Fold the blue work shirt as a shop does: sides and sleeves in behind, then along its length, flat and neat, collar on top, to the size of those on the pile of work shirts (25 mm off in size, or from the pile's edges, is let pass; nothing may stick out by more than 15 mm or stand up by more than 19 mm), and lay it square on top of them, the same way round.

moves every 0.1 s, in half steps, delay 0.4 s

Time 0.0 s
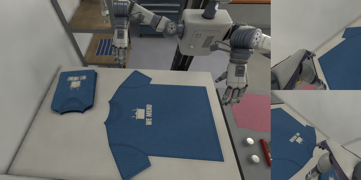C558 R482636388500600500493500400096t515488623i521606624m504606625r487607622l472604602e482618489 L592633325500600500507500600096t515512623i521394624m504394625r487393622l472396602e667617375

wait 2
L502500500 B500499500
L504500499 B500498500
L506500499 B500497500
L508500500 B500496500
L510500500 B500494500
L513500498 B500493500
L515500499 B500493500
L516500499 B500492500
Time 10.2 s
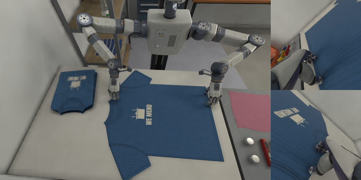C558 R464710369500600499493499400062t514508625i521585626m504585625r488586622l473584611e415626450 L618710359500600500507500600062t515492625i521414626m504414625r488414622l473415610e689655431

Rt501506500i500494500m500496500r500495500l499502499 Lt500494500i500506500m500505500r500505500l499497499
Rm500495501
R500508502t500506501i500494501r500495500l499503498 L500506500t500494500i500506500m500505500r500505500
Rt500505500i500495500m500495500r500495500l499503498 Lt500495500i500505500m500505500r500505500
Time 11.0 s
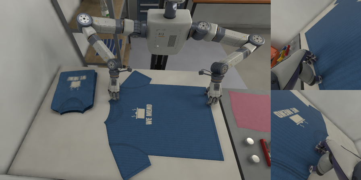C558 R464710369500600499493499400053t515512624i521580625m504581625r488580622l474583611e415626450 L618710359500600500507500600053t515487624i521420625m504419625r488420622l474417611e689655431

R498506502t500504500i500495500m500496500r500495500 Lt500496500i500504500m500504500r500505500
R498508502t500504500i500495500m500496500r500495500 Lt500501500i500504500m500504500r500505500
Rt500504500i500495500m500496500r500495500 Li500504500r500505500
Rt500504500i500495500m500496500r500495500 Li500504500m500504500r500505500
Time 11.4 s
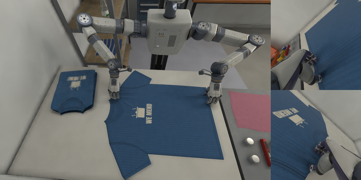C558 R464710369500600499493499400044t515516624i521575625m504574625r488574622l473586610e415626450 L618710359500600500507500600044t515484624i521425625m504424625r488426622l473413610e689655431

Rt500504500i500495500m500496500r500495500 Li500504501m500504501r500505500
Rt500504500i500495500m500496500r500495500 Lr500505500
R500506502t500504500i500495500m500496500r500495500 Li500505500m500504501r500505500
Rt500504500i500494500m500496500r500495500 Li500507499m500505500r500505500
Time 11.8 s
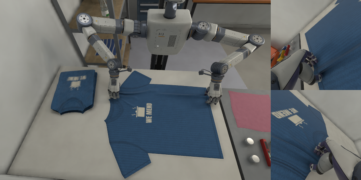C558 R464710369500600499493499400035t515519624i521569625m504569625r488567622l472590609e415626450 L618710359500600500507500600039t515484624i521430625m504429624r488433622l473410609e689655431

R498508500t500499500i500494500m500496500r500495500 Li500507500m500505500r500505500
Ri500494500m500496500r500494500 Li500506500m500505500r500505500
Ri500494499m500496500r500494500 Li500506500m500505500r500505500
R500508502i500493499m500496500r500494500 Li500507499m500505500r500506500
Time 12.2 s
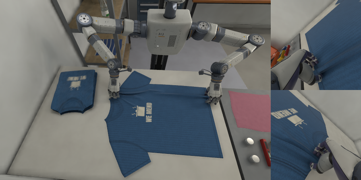C558 R464710369500600499493499400027t515522624i521565626m504565625r488561622l472590609e415626450 L618710359500600499507501600036t515484624i521433626m504433625r488439622l473410609e689655431

Ri500494500m500496500r500494500 Li500506499m500505500r500506500
Rm500496500r500494500 Li500505500m500505500r500506500
Ri500495500m500496500 L500508500i500504500m500504500r500505500
Ri500494499m500496500 Li500505500m500504500
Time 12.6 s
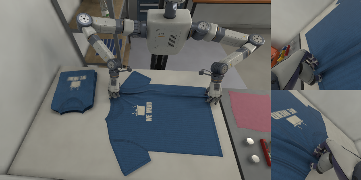C558 R464710369500600499493499400021t516521624i521557625m504559625r488553622l472590609e415626450 L618710359500600499507501600028t515485624i521442626m504441625r488446622l472410609e689655431

Ri500494498m500496500 Li500505499m500504500
Rm500496500 Li500505499m500504500
Ri500497499m500496500 Lm500504500
Rm500496500 Lm500503501
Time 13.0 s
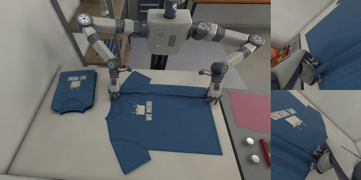C558 R464710369500600499493499400016t515521624i521551626m504554625r488547622l472590609e415626450 L618710359500600499507501600022t515485624i521448625m504447625r488453622l472409609e688655431

R500508502t500510499m500499500 Lt500488499i499502499m499500500
Rt502526493i499491496m500496497l500499500 Lt502472495i499510496m500503498l500501500
Rt504539485i498484492m501492495 Lt504459487i498517491m501507495l500502501
Rt504537483i497482490m501490495l500498501 Lt504464485i497518490m501510495l500502501
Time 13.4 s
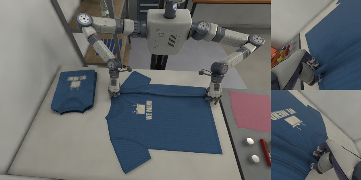C558 R464710369500600500493500400011t515522624i521547624m504548625r488547622l472590609e415625450 L618710359500600500507500600016t515484624i521453624m504452625r488453622l473409609e688655431

Ri497481490l500497501 Lt504465485m501510496l500502501
Rm500490495 Lt504465484m500509496l500501500
R498508500t504536483i497480489m500489495l500499500 Lt504464484
Rt504537483 L502508500t504464483
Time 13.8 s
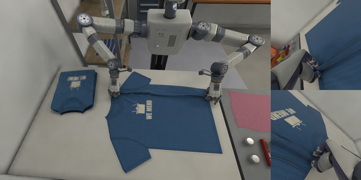C558 R464710369500600500493500400001t516531623i521546624m505547624r488547622l472589609e415626450 L618711359500600500507500600000t515471623i521455624m505455623r488453622l472411609e688655431

Lt504463483
Rt504538482i497479489
Rl500499500 L500506498
Rt504538481
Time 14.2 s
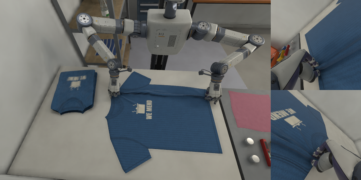C558 R464710369500600500493500400000t516531623i521546624m503546625r488547622l472586610e415626450 L618710359500600500507500600000t516469623i521454624m504457623r488454622l473415610e689655431

L500508498
hold
hold
R498508500 L502506498
hold
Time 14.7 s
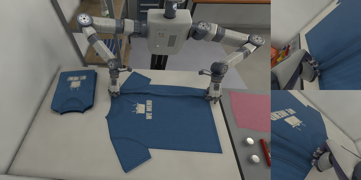C558 R464710369500600500493500400000t516532623i521546624m503546625r488547622l472585610e415626450 L618710359500600500507500600000t516469623i521454624m504456624r488454622l473415610e688655431

hold
hold
L500508498
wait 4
R498498500 L500496498
R496486499 L503486496
R496474497 L501474494
R496466497t504538481 L501464494
R499464494 L500462492
R498464489 L500462488
R499462484502500500500 L499462484
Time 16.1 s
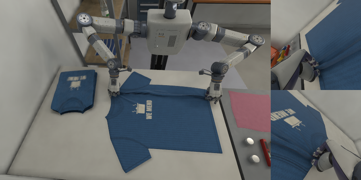C558 R464709369500600500493500400000t516532623i521547624m503547625r488547622l472585610e415625451 L618709359500600500507500600000t516468623i521454624m504456624r488454622l473415610e689655431

R498464481 L498464481
R498468479 L498468479
R498470477 L498470477
R498474477 L498476477
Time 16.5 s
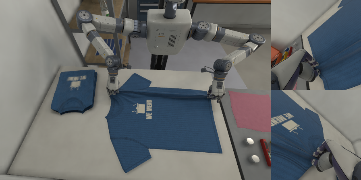C558 R463701368500600500493500400000t516532623i521547624m503547625r488547622l472585610e416622453 L618701357500600500507500600000t516468623i521453624m504456624r488454622l473415610e688653430

R498480481 L500480482e493488484
R498488487 L500488490e497492493
hold
hold
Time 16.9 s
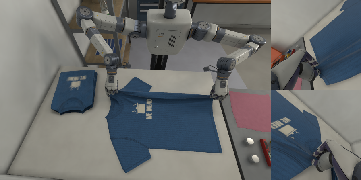C558 R463694363500600501493501400000t516532623i521547625m503547625r488547622l472585610e418616451 L618694352500600500507500600000t516468623i521453624m504456624r488454622l473415610e687652427

hold
hold
hold
R501494496 L501494494
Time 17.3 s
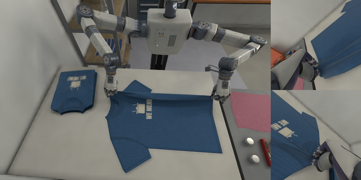C558 R463691361500600501493501400000t516532623i521547625m503547625r488547622l472585610e420613449 L618691350500600500507500600000t516468623i521453624m504456624r488454622l472415610e686651425

R500488490 L500488490
R499482484 L499480484
R498476479 L498476479
R497470475 L499470473
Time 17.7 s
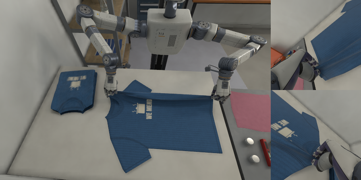C558 R463691361500600501493501400000t516532623i521547625m503547625r488547622l472585610e420613449 L618691350500600500507500600000t516468623i521453624m504456624r488454622l472414610e686651425

R498466471 L500466469
R497464467498500500500 L499462467
R497460463 L497460463
R496458460 L498460461
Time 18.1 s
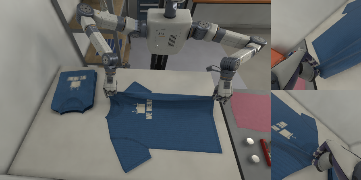C558 R462687357500600501493501400000t516532623i521547625m503547625r488547622l472585610e422609447 L618687346500600500507500600000t516468623i521453624m504456624r488454622l472414610e684651421

R497454456 L499456457
R497456456 L499454457
R497454454 L499452455
R495452454e511492484 L497454454e474478466
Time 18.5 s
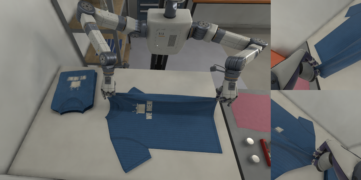C558 R462680351500600500493500400000t516532623i521547625m503547625r488547622l472585610e424606444 L617680340500600500507500600000t516468623i521453624m504456624r488454622l472414610e682650416

R495454454e520490473 L497456454
R495458454 L497456454
R497458454 L497456453
R497460456 L499460457
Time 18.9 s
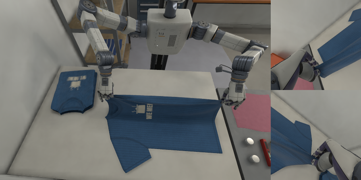C558 R461669340500600500493500400000t516532623i521547625m503547625r488547622l472585610e429602437 L617668329500600500507500600000t516468623i521453624m504456624r488454622l472414610e676646406

R496462458 L498464459
R496466460 L498466461
R497468465 L497470465
R496474469 L498472469
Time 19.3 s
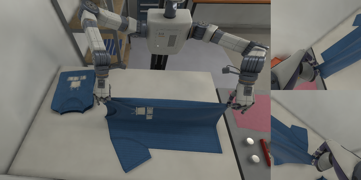C558 R460659330500600500493500400000t516532623i521547625m503547625r488547622l472585610e434600431 L616659319500600500507500600000t516468623i521453624m504456624r488454622l472414610e669642399

R497478473 L499476473
R498482479 L500482480
R499486485 L501488486
L499492494
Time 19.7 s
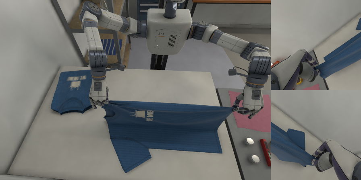C558 R460653322500600500493500400000t516532623i521547625m503547625r488547622l472585610e438599426 L616653311500600500507500600000t516468623i521453624m504456624r488453622l472414610e664639395

hold
R498498500
R498498500
hold
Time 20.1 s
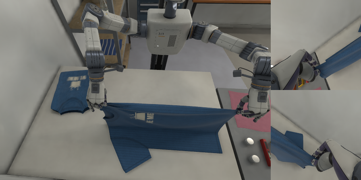C558 R459649317500600500493500400000t516532623i521547625m503547625r488547622l472585610e441599422 L616649307500600500507500600000t516468623i521453624m504456624r488453622l472414610e660637392

hold
hold
hold
hold
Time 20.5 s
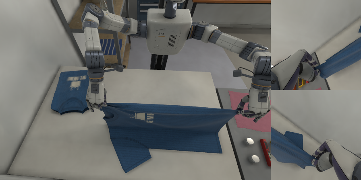C558 R459649317500600500493500400000t516532623i521547625m503547625r488547622l472585610e441599422 L615648306500600500507500600000t516468623i521453624m504456624r488454622l472414610e660637392

hold
hold
hold
hold
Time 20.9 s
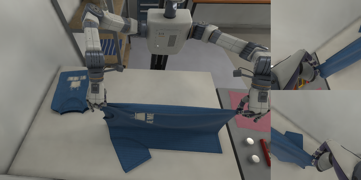C558 R459649317500600500493500400000t516532623i521547625m503547625r488547622l472585610e441599422 L615648306500600500507500600000t516468623i521453624m504456624r488453622l472414610e660637392

hold
L500500498
R500502500e498494500 L500502498e504492503
Re498488500 Le505488503
Re496482499 Le507488504
Re494480499 Le507486504
Re495474497 Le509482506
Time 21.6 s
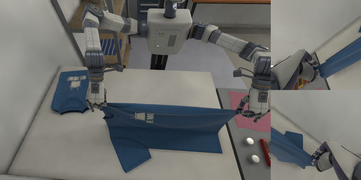C558 R459649317500600500493500400000t516532623i521547625m503547625r488547622l472585610e441599422 L615649306500600500507500600000t516468623i521453624m504456624r488453622l472414610e660637392

Re495472497 Le509480506
Re495470497 Le509478506
Re496470497 Le509478506
Re497472495 Le507480506
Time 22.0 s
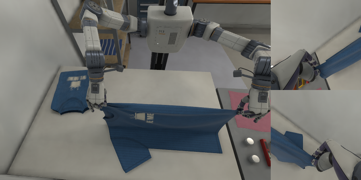C558 R459649317500600500493500400000t516532623i521547625m503547625r488547622l472585610e440596422 L615649306500600500507500600000t516468623i521453624m504456624r488453622l472414610e661634392

Re497474495 Le507482506
Re496478497 L502500500e505484503
R500498502 L502498500e504488503
R500496500 Le504494503
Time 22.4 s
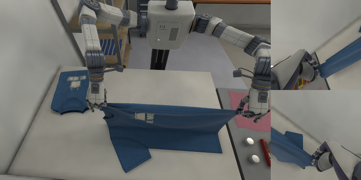C558 R459649317500600500493500400000t516532623i521547625m503547625r488547622l472585610e439590421 L615649306500600500507500600000t516468623i521453624m504456624r488453622l472414610e663629394

hold
hold
hold
hold
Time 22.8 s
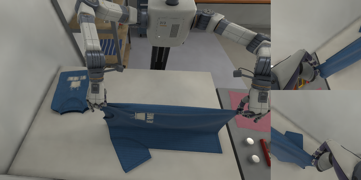C558 R459649317500600500493500400000t516532623i521547625m503547625r488547622l472585610e438584420 L616649306500600500507500600000t516468623i521453624m504456624r488454622l472414610e664626394

hold
R501506504 L499504504
R500512508 L500512508
R500516512498500500500 L500518512498500500500
R501518515 L499518514
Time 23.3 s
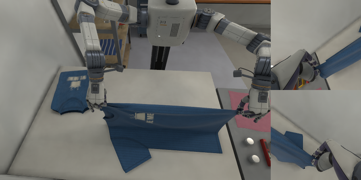C558 R459649317500600500493500400000t516532623i521547625m503547625r488547622l472585610e438584420 L616649306500600500507500600000t516468623i521453624m504456624r488453622l472414610e664626395

R501520515 L501518516
R501522516498500502500 L501522516498500500500
R502522519 L500524518
R502522521498500500500 L502524521498500500500
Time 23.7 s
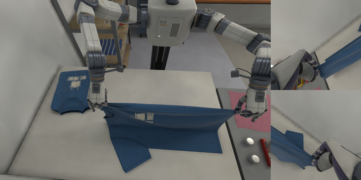C558 R459652319500600499493499400000t516532623i521547625m503547625r488547622l472585610e437584421 L615652308500600499507501600000t516468623i521453625m504456624r488453622l472414610e666627396

R502524523498500500500 L502522523498500502500
R501524525496500499500 L503524525498500502500
R502526529 L503524527496500499500
R502526531498500502500 L502526529496500499500
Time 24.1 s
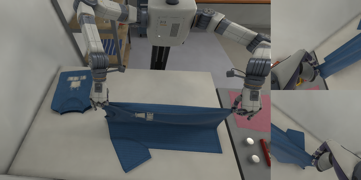C558 R460656323500600498493498400000t516532623i521547625m503547625r488547622l472585610e436584423 L615656312500600498507502600000t516468623i521453625m504456624r488454622l472414610e669629399

R502526531496500501500 L501526533
R501526533 L503528533498500502500
R501526535496500499500 L503526533496500501500
R503528535496500501500 L503528535496500499500
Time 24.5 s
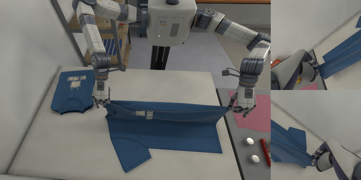C558 R460662328500600495493495400000t516532623i521547625m503547625r488547622l472585610e434584426 L616662317500600495507505600000t516468623i521453625m504456624r488453622l472414610e673632403

R503530537496500501500 L503528537496500499500
R503528537 L503528537496502501500
R503528537496500499500 L503528537496502501500e520498533
R503530537496500501500 L503530537496500501500
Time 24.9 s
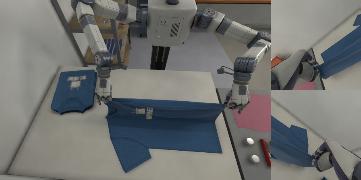C558 R460668335500600492493492401000t516532623i521547625m503547625r488547622l472585610e431585431 L617667324500600492506508599000t516468623i521453625m504456624r488453622l472414610e677634409

R503532537496500501500 L503530537496500501500
R501532537496500499500 L503532537496500499500
R503532535496500499500 L503532535496500499500
R503534535496500501500 L503534535496500501500
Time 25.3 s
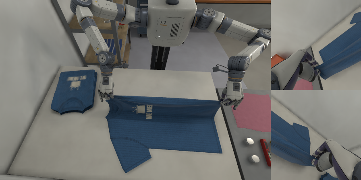C558 R461675344499599488493488401000t516532623i521547625m503547625r488547622l472585610e424591437 L617675333499599488507512599000t516468623i521453625m504456624r488453622l472414610e683635418

R503534537496500501500 L503534535
R503532535496500499500 L503532537496500499500
R503532535496500499500 L503532535496500499500
R503532535496500501500 L503532535496500501500
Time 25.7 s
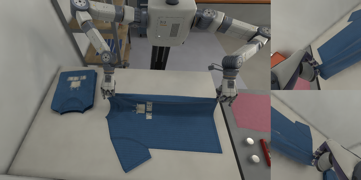C558 R462681351499599485493485401000t516532623i521547625m503547625r488547622l472585610e420598441 L617681340499599485507515599000t516468623i521453625m504456624r488453622l472414610e685636423

R501530535496500501500 L503530533496500501500
R501530535496500499500 L503530535496500501500
R501528533496500499500 L501528535496500499500
R503528533496500501500 L501526533496500499500i497522488
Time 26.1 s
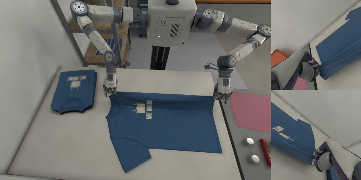C558 R462689360499598481493481402000t516533623i521547625m503547625r488547622l472585610e414609448 L618689349499598482507518598000t516468623i521453625m504456624r488453622l472414610e688636431

R503526533496500501500 L502526531
R501524533 L503526533498500502500
R502522531498500500500 L504522531
R502522531498500500500 L502520531498500500500
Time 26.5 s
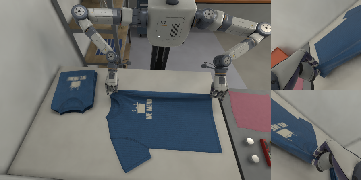C558 R463694366499598479493479403000t516533623i521547625m503547625r488547622l472585610e412616454 L618694355499598479507521597000t516468623i521453625m504456624r488453622l472414610e689636435

R502520529 L502520529498500500500
R503518527498500500500 L503518527
R501516527 L503518527498500500500
R501516525 L503516525
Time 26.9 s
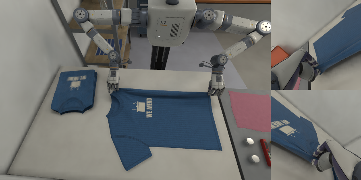C558 R463699373499597476493476403000t516533623i521547625m503547625r488547622l472585610e411623460 L619699362498597477507523597000t516468623i521453625m504456624r488453622l472414610e690636439

R502514523498500500500 L502512523
R502512521e505532536 L500512520
R500510518e509538537 L500512518
R501508515500500502500e506532532 L501510515498500500500
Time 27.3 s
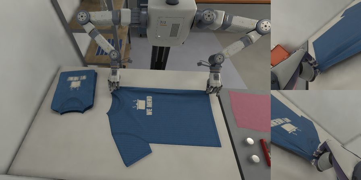C558 R463703379499597475493475403000t516533623i521547625m503547625r488547622l472585610e411629468 L619703368499597475507525597000t516467623i521453625m504456624r488453622l472414610e691635442

R500506508e504520519 L502504509
Re501506506 L501502504
hold
R500500500 L500500500
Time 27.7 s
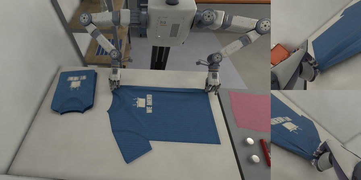C558 R464706383498597474493474404000t516533623i521547625m503547625r488547622l472585610e412638477 L620706372499597474507526596000t516467623i521453625m504456624r488453622l472414610e692635444

hold
hold
Rt504537482
Rt503532486i498484492m502494495r499504501 Lt503470487i498516492m501502497r499495501l500498499
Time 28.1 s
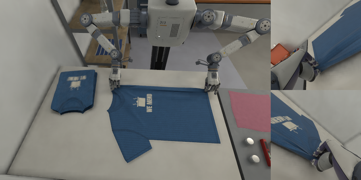C558 R464706383498597474493474404000t516533623i521547625m503547625r488547622l472585610e412639478 L620706373499597474507526596000t516467623i521453625m504456624r488453622l472414610e692635444

Rt500509497i500507500m501513501r498518502l500501500 Lt501492497i500493501m500483502r497479503l501500500
Rt499482502i500530502m499533502r499533501l500502500 Lt499518502i500469503m500469503r499466501l500498499
Rt499473502i500535500m500530501r500532499 Lt499527502i500468501m500468502r500472499
Rt499472501i500528499m501519498r500516499l501501500 Lt499527502i499475499m500479500r500483498
Rt500487499i500512498m502511498r501509498 Lt500512500i500487498m500487499r501491498
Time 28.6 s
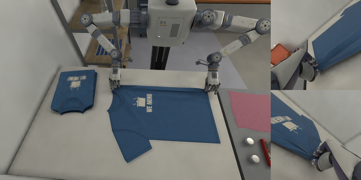C558 R464706383498597474493474404001t516535623i521551626m503551626r487553623l472586610e412639478 L620706373499597474507526596000t516465623i521450626m504451624r487446623l472414610e692635444

Rt500496499m501506499 Li500494498l500498499
Rr501503499 Li500498499l499496499
Ll499496499
hold
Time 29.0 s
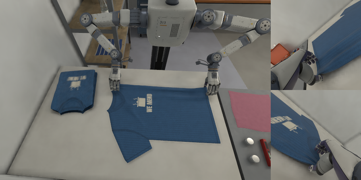C558 R464706383498597474493474404060t515508624i521585625m504582625r487583623l472588610e412639478 L620706373499597474507526596059t515492625i521417626m504418626r486417622l473415610e692635444

hold
hold
hold
hold
